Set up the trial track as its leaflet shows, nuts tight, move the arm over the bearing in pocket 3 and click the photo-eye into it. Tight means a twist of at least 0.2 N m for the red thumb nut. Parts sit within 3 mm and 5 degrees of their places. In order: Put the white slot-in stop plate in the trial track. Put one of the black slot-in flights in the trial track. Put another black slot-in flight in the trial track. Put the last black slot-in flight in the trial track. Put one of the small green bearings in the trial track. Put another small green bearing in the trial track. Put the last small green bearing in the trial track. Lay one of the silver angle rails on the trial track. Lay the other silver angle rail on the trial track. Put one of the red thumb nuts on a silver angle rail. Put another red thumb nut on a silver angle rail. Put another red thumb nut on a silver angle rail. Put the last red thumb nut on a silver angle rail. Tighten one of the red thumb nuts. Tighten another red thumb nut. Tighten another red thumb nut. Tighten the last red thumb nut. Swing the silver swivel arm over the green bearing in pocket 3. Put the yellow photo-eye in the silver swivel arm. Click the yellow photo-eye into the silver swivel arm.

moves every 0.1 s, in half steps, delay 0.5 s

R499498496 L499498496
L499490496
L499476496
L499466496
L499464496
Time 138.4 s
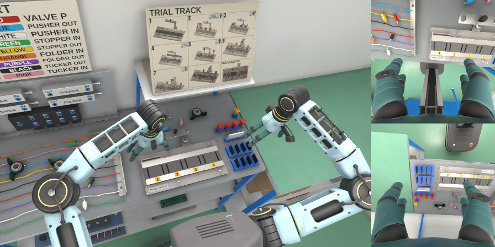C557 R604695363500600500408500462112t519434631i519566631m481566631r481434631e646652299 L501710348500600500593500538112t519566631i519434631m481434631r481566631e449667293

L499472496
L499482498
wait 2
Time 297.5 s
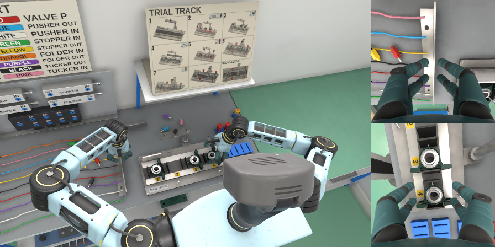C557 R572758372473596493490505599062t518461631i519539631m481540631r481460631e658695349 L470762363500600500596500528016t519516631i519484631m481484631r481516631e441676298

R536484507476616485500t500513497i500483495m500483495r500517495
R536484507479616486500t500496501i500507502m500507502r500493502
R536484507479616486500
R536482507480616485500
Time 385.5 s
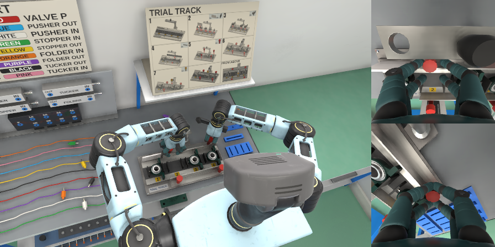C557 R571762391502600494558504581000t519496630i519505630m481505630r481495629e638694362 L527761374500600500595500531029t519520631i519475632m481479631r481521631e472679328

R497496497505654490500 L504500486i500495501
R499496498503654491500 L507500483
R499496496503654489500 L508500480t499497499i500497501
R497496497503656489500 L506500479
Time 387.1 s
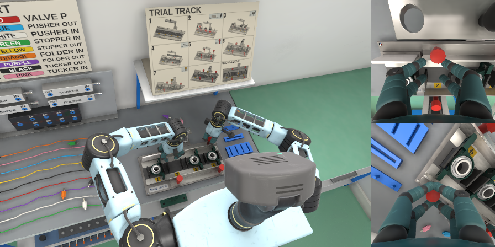C557 R571762391501600494429496430000t519496630i519505630m481504630r481495629e638703358 L524761367501600500595499531026t518522631i519479631m481479631r481521631e466678325

hold
R497496497500504500500 Lt501497499
hold
hold
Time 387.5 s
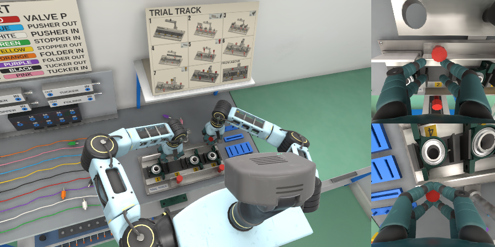C557 R571762392502600494400502502000t519496630i519505630m481504630r481495630e637705357 L524761366501600500595500530025t518521631i519479631m481479631r481521631e466678325

R497496497498494501500i500465472r500534473 L519500506
R497496497498482501500t499517489i500473481m500472480r500526482 L538502513
R497496497497440505500t499502497i500492494m500492494r500507495 L535500516
R499496496498396507500t499491501i500507500m500508500r500493501 L516500511t500501500
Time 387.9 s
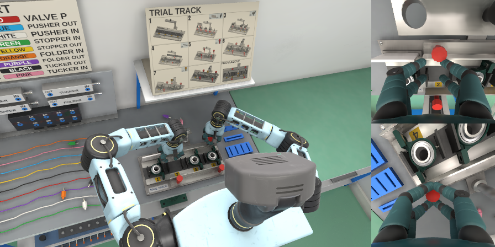C557 R571762392502600494401503513000t519496630i519505630m481504630r481495630e637705357 L524761366501600500595499530025t519521631i519479631m481479631r481521631e466678325

R499496496497362509500t499491501i500509501m500510501r500492501 L498498507t499503500
R499496498497348509500i500509502r500492502 L490500508
R499498498495342510500t500495501m500506501r500494501 L487500513
R500500500495340510500m500503501r500496501 L490500514i500503499
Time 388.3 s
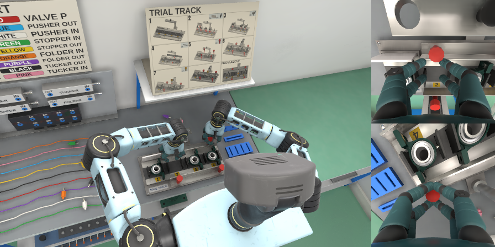C557 R571762392502600494400503508000t519495630i519505630m481504630r481494630e637705357 L527762368500600500595500531022t519518631i519479631m481479631r481521631e470679327

R502500499497340509500i500501500r500499500 L492500515i500504499
R501500497497340511500t500501500 L495498516
R501498497497340511500t500501500r500501500 L499498517t500500501i500505499
R501498497496340512500 L501498516i500506499
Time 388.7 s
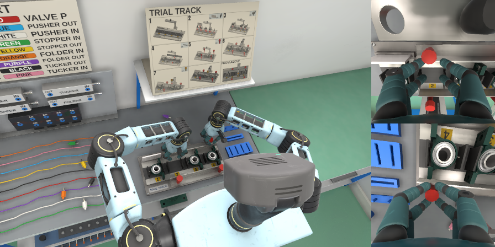C557 R571762391502600494427497431012t518486631i519514631m481514631r481486631e637702359 L528762369500600500595500531028t518521631i519477632m481479631r481521631e470679327

R499498498495340510500 L505498515
R500498500497340509500m500499500 L504498513i500507498
R501498497497340511500 L484498503i500508498
R501498497497340511500 L465498491i500509498
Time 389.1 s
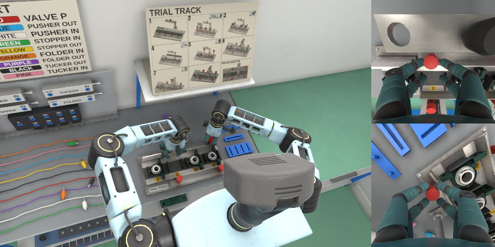C557 R571762391502600494507494400013t519485631i519515631m481515631r481485631e638699360 L526762372500600500595500531029t518521631i519476632m481479631r481521631e471679327

R501498497496340512500 L467498484i500508498
R499498498497340511500 L482500485i500501500
R499498498497340509500 L499500485i500497501
R499498496497338511500 L506500485t500498499i500496501
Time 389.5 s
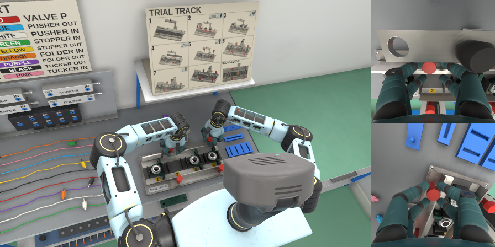C557 R571762392502600493575494434013t519486631i519515631m481515631r481485631e638697361 L527762374500600500595500531029t518521631i519476632m481479631r481521631e472679328

R499498496497338511500 L509500482t500497499
R499498496496340512500 L508500478
R499498496497340509500 L507500477t500496498
R499498498497340509500 L503500478i500499500
